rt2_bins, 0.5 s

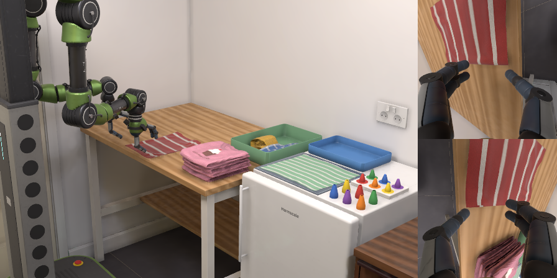R 440 -84 73, 56 15 -82, 79 21 58, 63, tips 0 -41 146, 12 40 146, -12 39 147. L 439 113 79, 56 -17 -81, -78 24 -58, 63, tips 0 41 146, 12 -40 147, -12 -39 147. Base. Camera -856 -2229 956, 57 75 -33, 80 -61 0

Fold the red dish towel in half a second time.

0 110 130 102 128 126 124 126 128 128 128 128 128 128 128 128 128 107 121 97 127 127 139 126 128 128 128 128 128 128 128 128 128 128 128 128
